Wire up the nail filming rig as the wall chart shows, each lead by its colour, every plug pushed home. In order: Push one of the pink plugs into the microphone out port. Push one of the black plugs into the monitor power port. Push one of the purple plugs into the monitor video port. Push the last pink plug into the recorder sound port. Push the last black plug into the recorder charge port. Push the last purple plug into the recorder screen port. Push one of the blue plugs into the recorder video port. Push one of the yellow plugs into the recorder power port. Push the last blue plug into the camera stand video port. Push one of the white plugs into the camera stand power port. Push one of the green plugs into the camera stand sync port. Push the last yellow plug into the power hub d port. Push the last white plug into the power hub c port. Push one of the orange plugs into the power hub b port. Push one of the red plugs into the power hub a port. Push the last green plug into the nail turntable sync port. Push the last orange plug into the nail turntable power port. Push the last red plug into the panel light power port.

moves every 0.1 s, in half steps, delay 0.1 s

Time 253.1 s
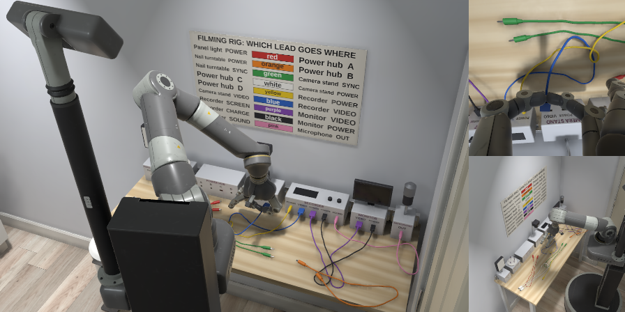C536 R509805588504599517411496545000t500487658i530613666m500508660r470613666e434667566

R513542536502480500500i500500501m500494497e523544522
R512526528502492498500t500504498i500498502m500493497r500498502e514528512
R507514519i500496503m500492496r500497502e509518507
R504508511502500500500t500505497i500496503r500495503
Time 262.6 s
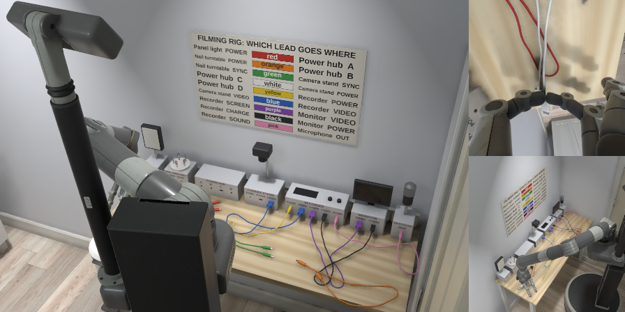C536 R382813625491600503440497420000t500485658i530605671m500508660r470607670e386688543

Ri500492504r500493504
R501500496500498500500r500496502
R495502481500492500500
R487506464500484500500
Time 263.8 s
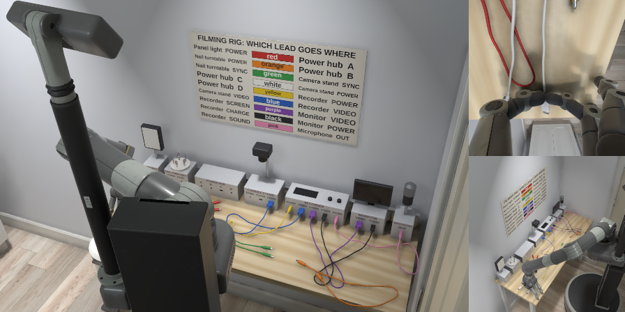C536 R378822612491600499459496409000t500485659i530597675m500508660r470594676e381689537

R498508498t500493500i500515491m500511500r500522487
Rt500491501i500522485m500513501r500519487
Rt500493501i500517489r500515489
Rt500497500i500513490r500509492
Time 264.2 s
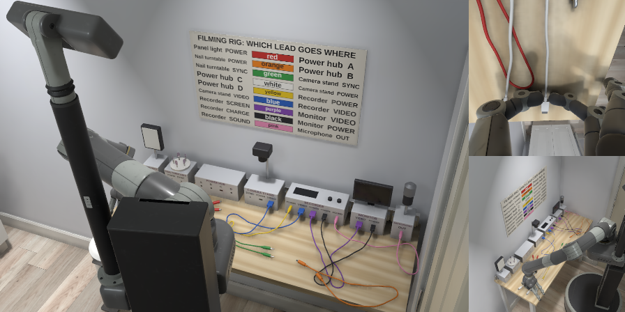C536 R377824612491600499459495409012t500481658i530614666m500516659r470615665e381690537

R500498500502500500500i500504496m500501500
Ri500502498r500502498
R500500500
R500500500
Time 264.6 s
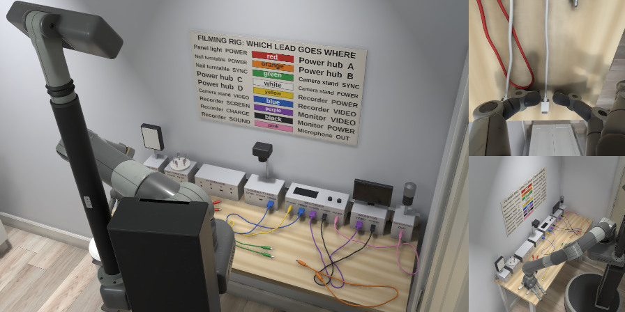C536 R377823612490600500459496409019t500478658i530625657m500520660r470625657e381690537

R500492500
R502484500
R508474503500502500500
R517466507500506500500
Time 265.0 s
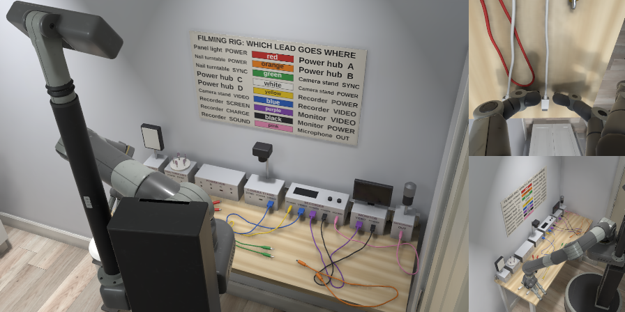C536 R378821612491600500458496409019t500478658i530625657m500520660r470625657e381688536

R536468516500514500500
R557476523500522500500
R566482528500526500500
R566488528500526500500
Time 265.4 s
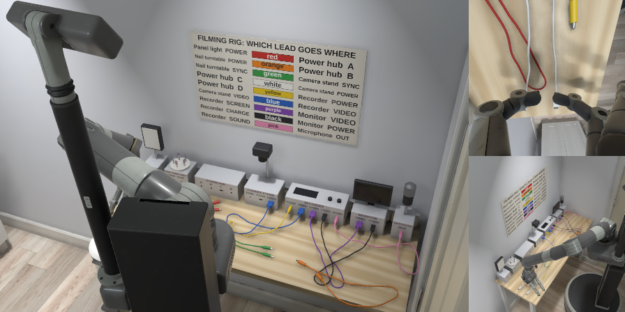C536 R387815616491600502447497415019t500478658i530625657m500520660r470625657e383683538

R550492520500518500500
R530496513500510500500
R513498506500506500500
R506498503
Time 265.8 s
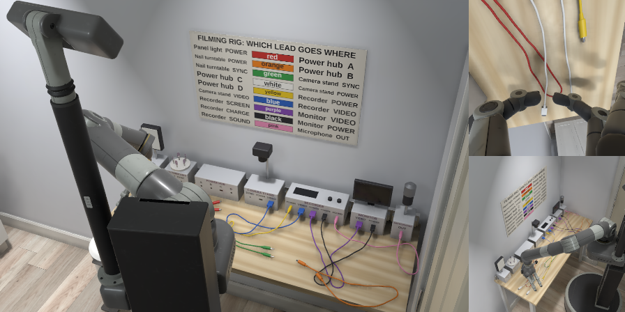C536 R396813620491600503437496422019t500478658i530625657m500520660r470625657e387682542

Rt500503499i500498502m500496498r500498502
Rt500502500i500500501m500498500r500500501
Rt500503499i500498502m500495498r500498502
Rt500499500i500500499m500501501r500501499
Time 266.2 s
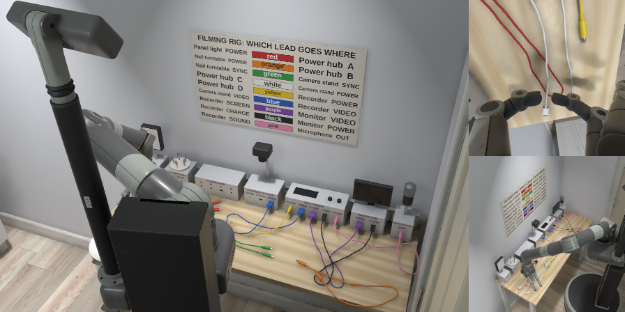C536 R397813620491600503437496423015t500479658i530625657m500518659r470625657e388682543

Rt500500501m500501501
Ri500504496
R500500502i500503497r500504496
R489500508i500503497
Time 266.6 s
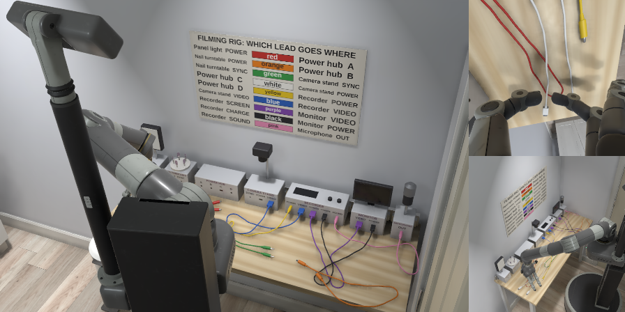C536 R397813620491600503437497423016t500479658i530621661m500518660r470622660e388682543

R475500516i500503497
R457502528500502500500i500503497r500504496
R448506534i500503497
R455522529r500503497
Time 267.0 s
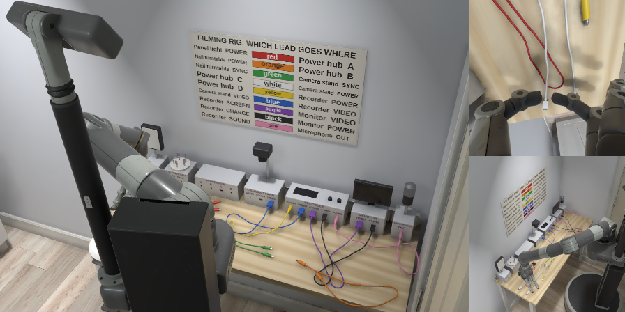C536 R390813625491600503436496423016t500479658i530619662m500518660r470622659e387685544

R468540521i500507494
R482544513
R491538509
R495526503i500503497
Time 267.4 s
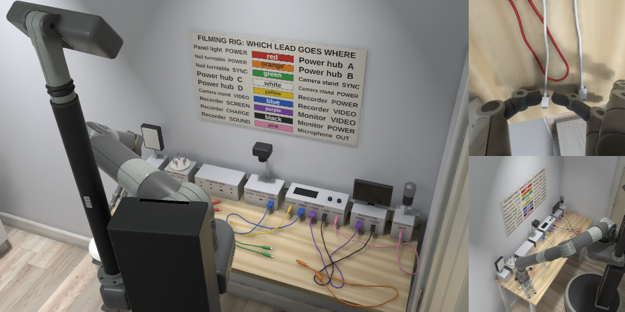C536 R384822629491600503436496423016t500480658i530623659m500518660r470621660e388694546

R500516500t500505500m500496500
R500506500m500495500
R500502500t500505500m500495500
Rt500504500m500495500
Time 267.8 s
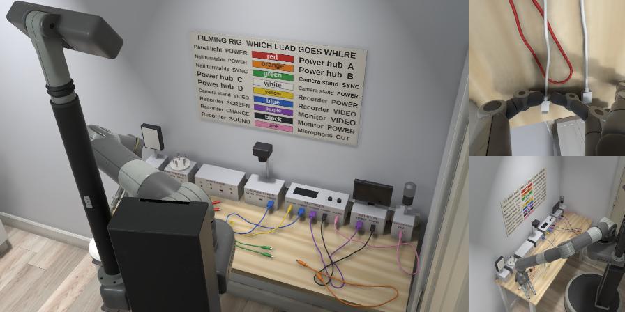C536 R383824629491600503436497423007t500484658i530625657m500514660r470621660e389697547

Rt500504500m500495500
Rm500495500
Rt500504500m500495500
Rt500501500m500499500
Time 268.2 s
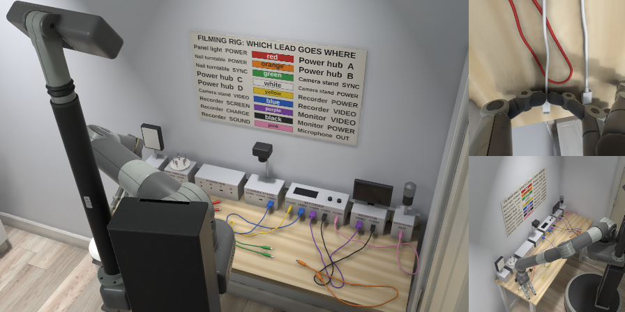C536 R383824629491600503436497423000t500487658i530625657m500510661r470621660e389697547

Rt500503498i500498502m500494497r500502498
Ri500494505r500500499
Ri500493506r500499500
R500496500i500494505r500499500
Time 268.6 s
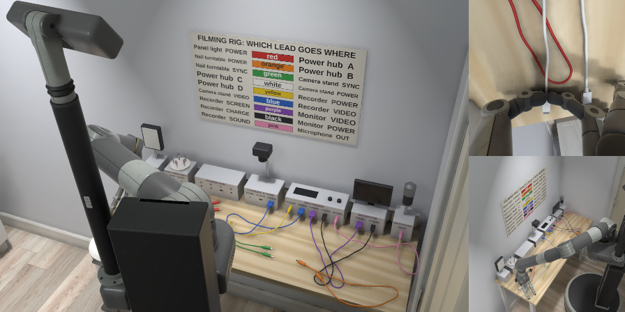C536 R383825629491600503436497423000t500487658i530621660m500509661r470618662e389697547

R500490500i500495504
R500478500i500496503m500494497
R500468500t500504498i500496503m500493496r500504497
R502460500i500496503r500504497e493480491
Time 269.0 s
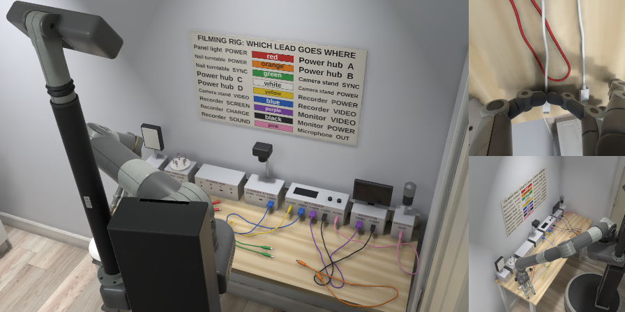C536 R383820629491599503436497423000t500487658i530615665m500509660r470614666e388694547

R502460500t500505497i500496503m500492495r500503498e495478491
R498470500i500496503m500491495r500500499
R500484500
R502492500t500506497i500497502m500490494r500498501
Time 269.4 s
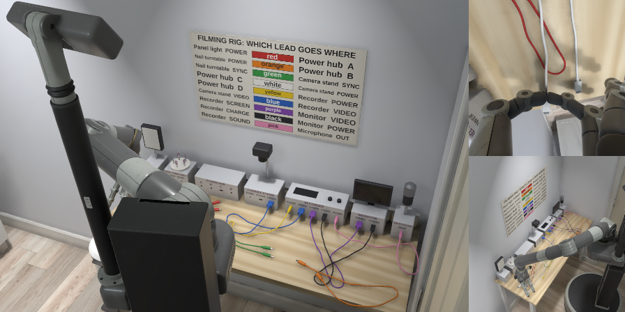C536 R383814629491600503436497423000t500487658i530611668m500509660r470615665e387690545

Rt500506496m500489493r500492505
R500500500t500507496i500497502m500488493
Ri500497502r500492505
Rt500508495i500496502m500487492r500492505
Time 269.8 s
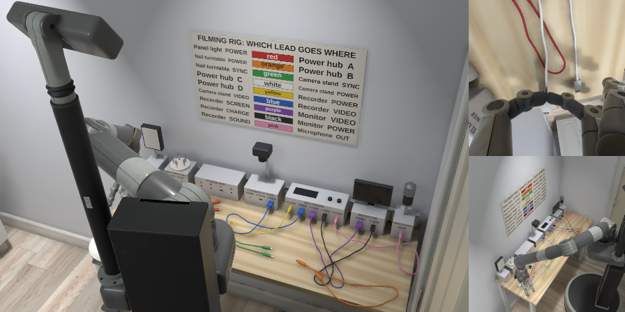C536 R383813629491600503436497423000t500487658i530608670m500509660r470608669e387690545

Rm500486491r500492505
R504496499500502500500t500509495i500496502m500485491r500493504
R509488493500504500500i500494503r500495502
R518474489500508500500
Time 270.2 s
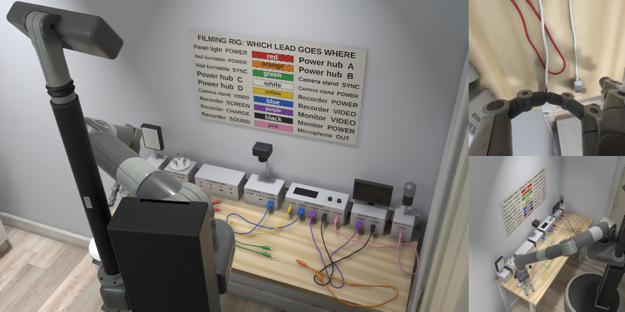C536 R384813629491600503435497424000t500487658i530604672m500509660r470599674e387690545

R529460482498512498500i500494503r500497501
R542444474498516498500
R556432466498520500500i500496502r500498501
R567422462500524500500
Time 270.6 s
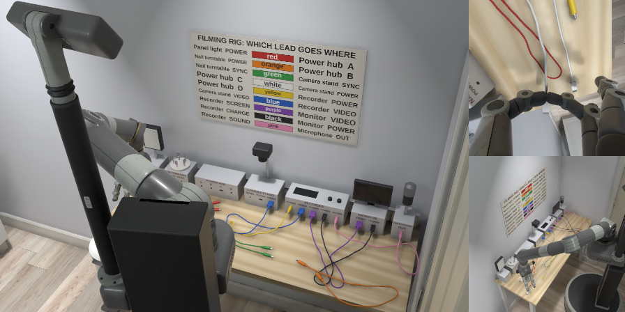C536 R391803624492600504428497431000t500488658i530597675m500509661r470596675e387681541

R578416455498526498500
R587420451496528497500
R595432450496530497500e513438468
R603446449498530498500
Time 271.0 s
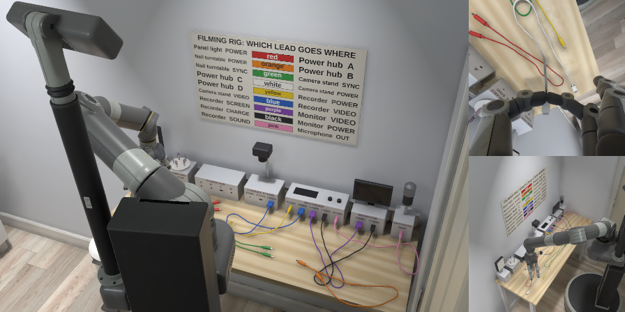C536 R412784613493600506413497450000t500488658i530595676m500508660r470595676e390659532

R607458448498528498500
R615468447496528497500
R619478448496530497500
R621490450496530497500e526484516
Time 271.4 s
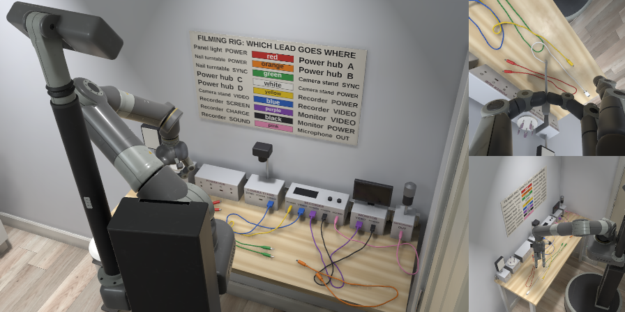C536 R433777602495600506405497468000t500488658i530595676m500508660r470595676e394651529

R620500456496530497500
R621512462496530497500
R620524470498528498500
R619538478498528498500
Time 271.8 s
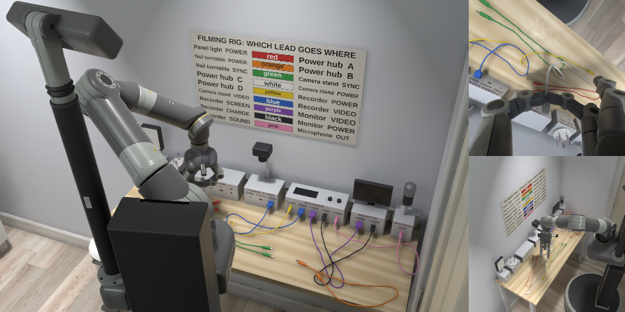C536 R463779592497600505400498493000t500488658i530595676m500508661r470595676e405649539

R613552487498530498500e547546576
R606564498498530498500
R596574507498528498500
R585578515498526498500
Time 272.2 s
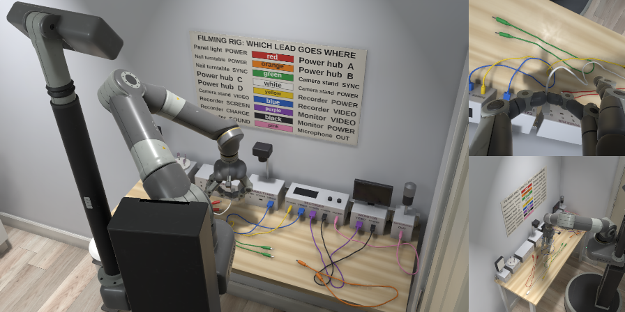C536 R484790590499600504401498513000t500488658i530595676m500508661r470595676e414657552

R569576523500522498500
R552568528500518498500
R540560532500514498500e531558535
R526546530500510498500e522550526
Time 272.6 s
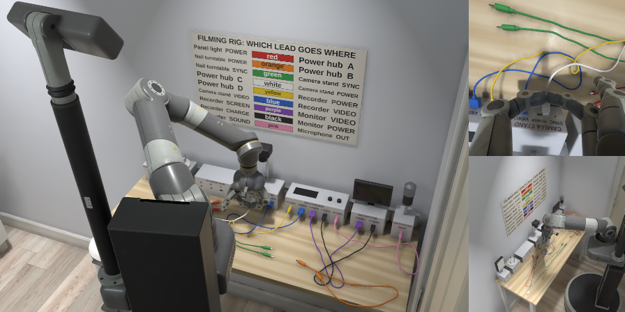C536 R500808596500600503405500530000t500488658i530595676m500508661r470595676e429676568

R516530525502506500500e514530514
R509516518e509516507
R504508511e507510505
R501504508e504504503
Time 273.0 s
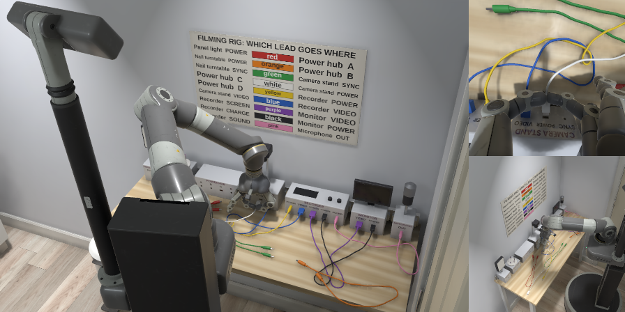C536 R502813600500600503405499532000t500488658i530595676m500508661r470595676e432681570

hold
hold
hold
R501506506494500501500
R500514510490498502500
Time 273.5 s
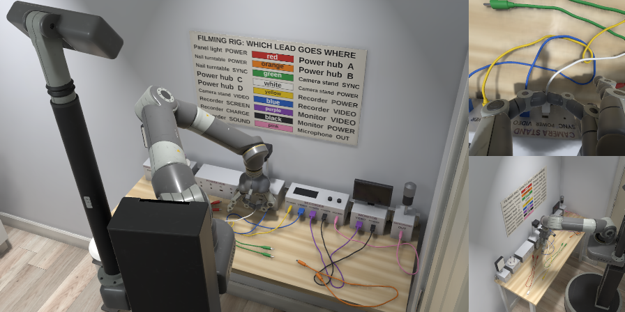C536 R502813601500600503405499532000t500488658i530595676m500508661r470595676e432681570

R503512509491498503500
R503504507
R503498507
R503500509
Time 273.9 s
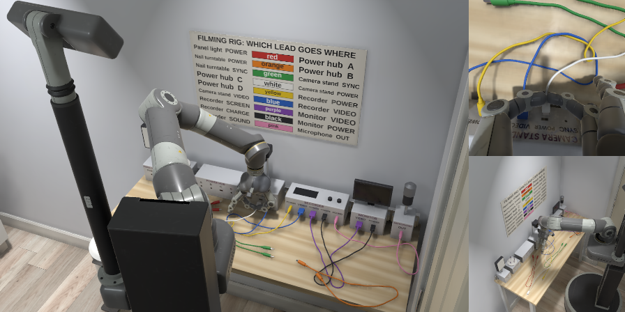C536 R503815603499600498405499531000t500488658i530595676m500508661r470595676e434684572

R503504509
R503506507
R503506505
R503504507
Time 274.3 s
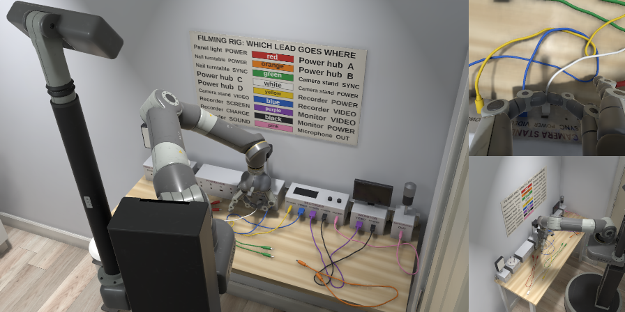C536 R503816604499600498405499532000t500488658i530595676m500509661r470595676e435685572

R503498509
R502494512
R503490517
R503488521
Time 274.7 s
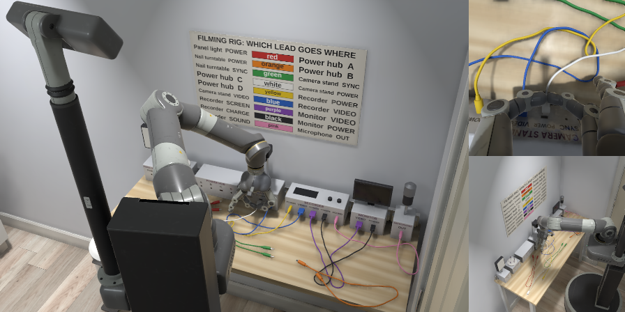C536 R503816604499600497405500532000t500488658i530595676m500509661r470595676e435685572

R505490523
R508494528
R510498530
R511498534
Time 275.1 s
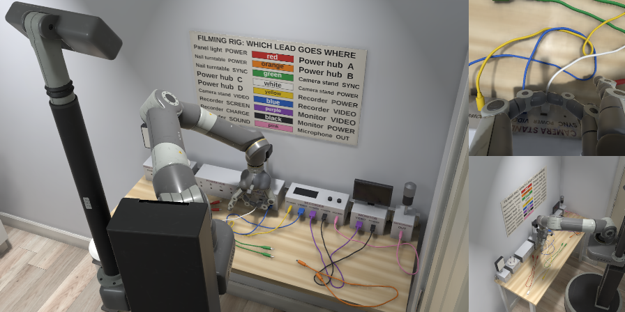C536 R503815605498600496405500532000t500488658i530595676m500509661r470595676e435685572

hold
hold
hold
R504502529
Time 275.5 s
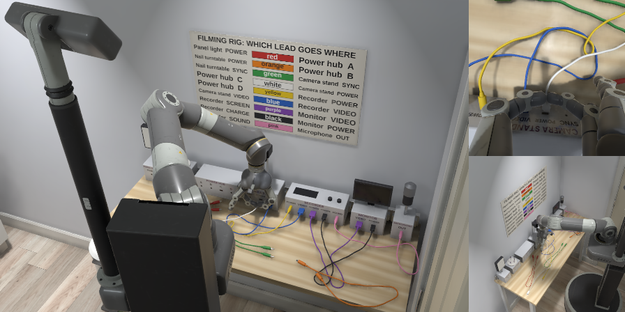C536 R504814605498600496405500532000t500488658i530595676m500509661r470595676e436685572

R503502523
R498500514
R495500503
R495502493
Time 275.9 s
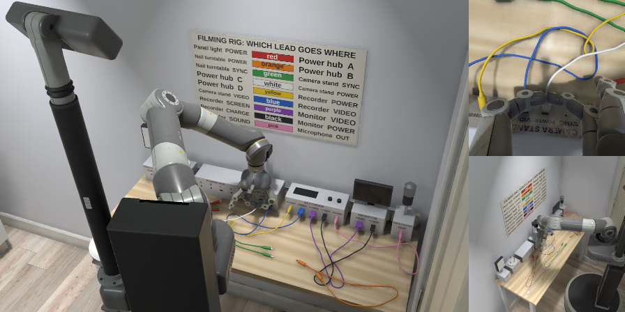C536 R503814605499600497405500532000t500488658i530595676m500509661r470595676e435684572

R494502485
R497502483t500509494i500499500
R498502488
R501502494
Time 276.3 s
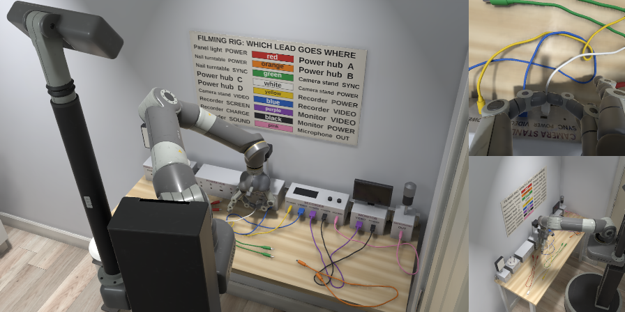C536 R502815603499600498405499532000t500488658i530595676m500508661r470595676e434683572

hold
R500500498
hold
hold
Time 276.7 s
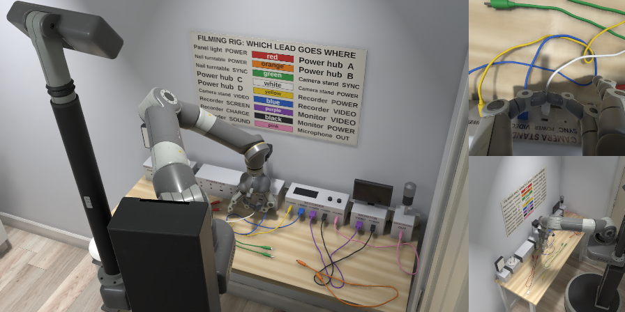C536 R502815602499600498405499531000t500488658i530594676m500508661r470595676e434683572

hold
R500498500496500487500
R498494502492500474500
R494492501490500470500
R498492502492500472500
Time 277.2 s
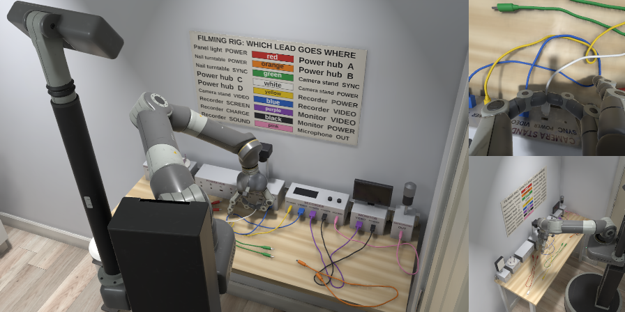C536 R502814602510599494406512531000t500488658i530594676m500508660r470595676e427686570

R503496505495500483500
R503500507
R503502507
R503502507
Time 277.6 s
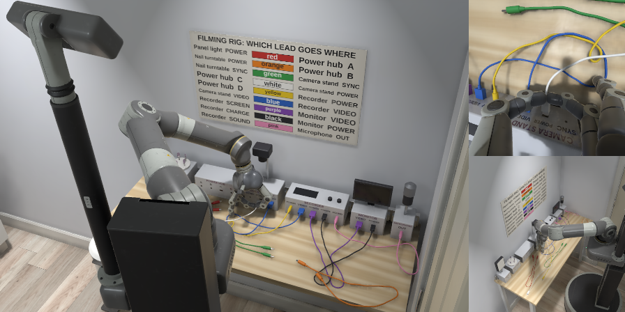C536 R503814603520597490408522531000t500488658i530594676m500508660r470595676e418691567

R503504507m500485491
R503506507
R503504505
R501502504
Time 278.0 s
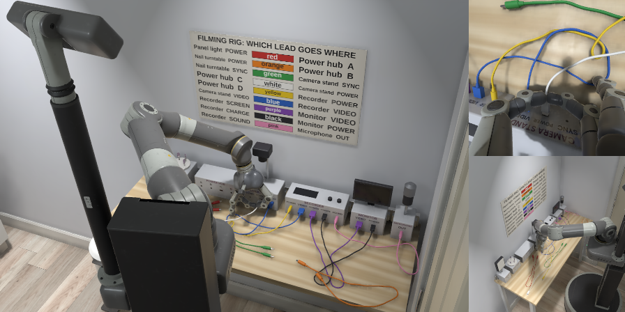C536 R503815604520597490408523531000t500488658i530594676m500508660r470595676e419692568

hold
R500502502
R501502504
R501500506
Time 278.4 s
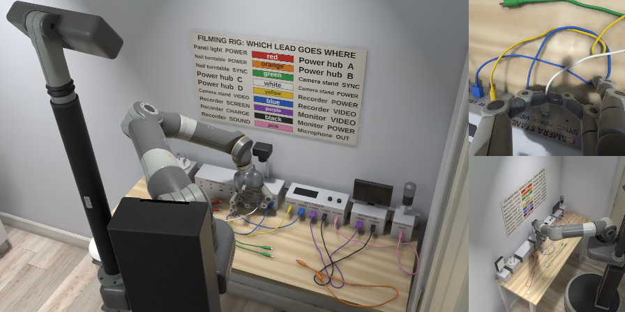C536 R503815605520597490408522531000t500488658i530594676m500508660r470595676e420692568

R499498506
R499498508
hold
R500498510502500502500
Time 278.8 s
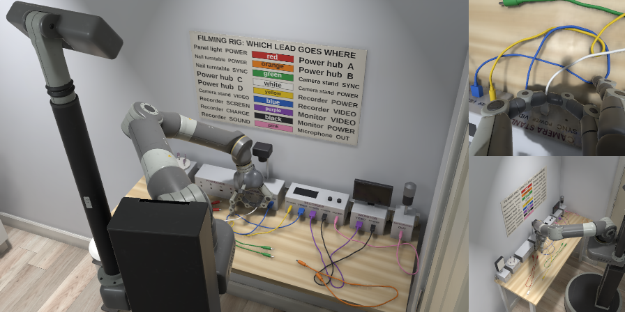C536 R503815605520597490408522531000t500488658i530594676m500508660r470595676e420692568

R502498512
R502498514502500502500t500509495m500486492
R502498516503500505500
R503498519503500507500t500510494i500501500m500485491
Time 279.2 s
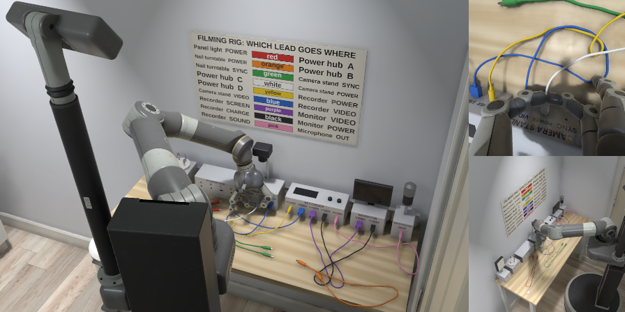C536 R503815605518598491407520531000t500487659i530594676m500508661r470595676e421691569

R505500521503498507500t500508495i500502499m500488493r500501499
R507500523505498507500i500504498r500503499
R506500527505500507500m500487492r500504498
R508500530t500509495
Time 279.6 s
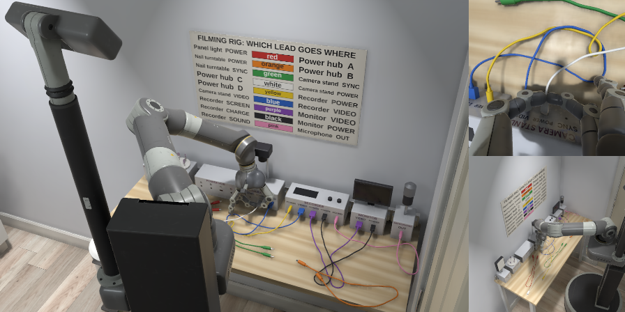C536 R503815605514599492406516531000t500487659i530597675m500508661r470597675e424690570

R507500531m500486491
Rt500509494r500499500
Rt500510494i500499501m500485490r500498501
hold
Ri500497501r500498501
